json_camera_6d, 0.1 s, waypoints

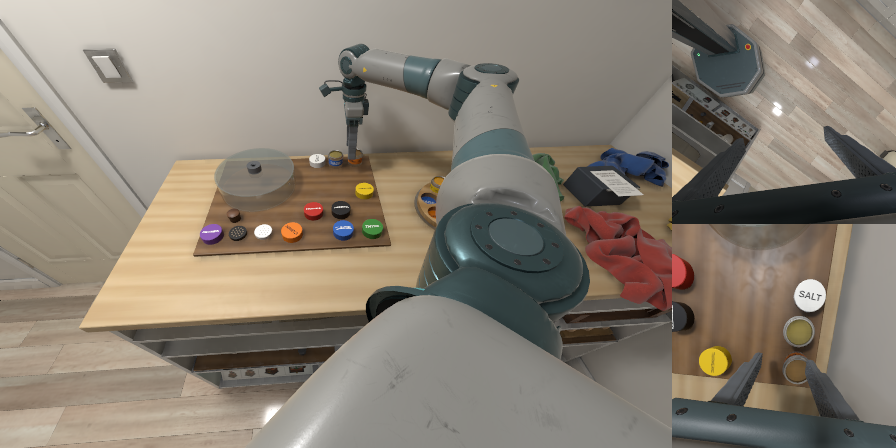R 50 -253 868, 0 67 75, -3 -75 67, 70. L -521 346 94, 0 66 75, -64 58 -51, 128. Base. Head -51 49. Camera 572, 0 -66 -75
{"right": {"position": [0.050, -0.253, 0.868], "rotation": [-1.000, 0.021, -0.021, -0.030, -0.745, 0.666], "gripper": 0.070}, "left": {"position": [-0.521, 0.346, 0.094], "rotation": [0.772, 0.477, -0.419, -0.635, 0.580, -0.511], "gripper": 0.128}, "base": [0.000, 0.000, 0.000], "head": [-0.881, 0.848]}

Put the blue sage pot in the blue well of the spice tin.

{"right": {"position": [-0.001, -0.263, 0.882], "rotation": [-0.999, 0.032, -0.029, -0.043, -0.750, 0.660], "gripper": 0.070}, "left": {"position": [-0.520, 0.346, 0.094], "rotation": [0.772, 0.478, -0.419, -0.635, 0.580, -0.510], "gripper": 0.128}, "base": [-0.001, 0.000, 0.000], "head": [-0.881, 0.848]}
